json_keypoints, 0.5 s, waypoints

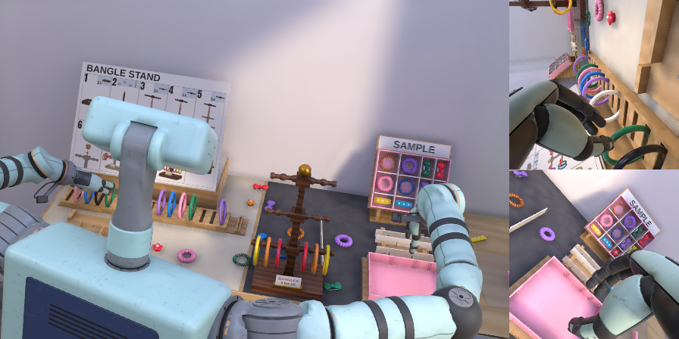R 653 -358 934, 0 0 -100, 96 28 0, 38, tips 12 14 104, 18 65 106, 3 65 105. L 599 441 813, 71 7 -70, -20 98 -10, 12, tips 12 -27 105, 17 -52 105, 3 -52 105. Base. Camera -542 -430 1801, 79 31 -53, 41 -91 9
{"right": {"points": [653.3, -357.7, 1054.3, 625.5, -366.2, 934.3, 681.3, -349.9, 934.3], "thumb": [12.2, 14.0, 104.4], "index": [18.1, 64.8, 105.7], "middle": [3.3, 64.8, 105.1]}, "left": {"points": [514.1, 432.0, 897.5, 596.1, 456.1, 811.7, 602.4, 425.0, 814.9], "thumb": [12.5, -27.3, 104.9], "index": [17.3, -51.6, 105.3], "middle": [3.1, -52.0, 105.4]}, "base": [0.0, 0.0, 0.000]}

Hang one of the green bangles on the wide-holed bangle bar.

{"right": {"points": [653.6, -357.8, 1054.1, 625.6, -366.2, 934.1, 681.6, -349.9, 934.1], "thumb": [12.3, 13.7, 104.4], "index": [18.0, 64.9, 105.7], "middle": [3.4, 64.9, 105.1]}, "left": {"points": [533.9, 432.7, 880.9, 616.3, 457.7, 795.9, 622.6, 426.6, 798.8], "thumb": [12.4, -27.4, 104.9]}, "base": [-0.1, -0.2, 0.000]}
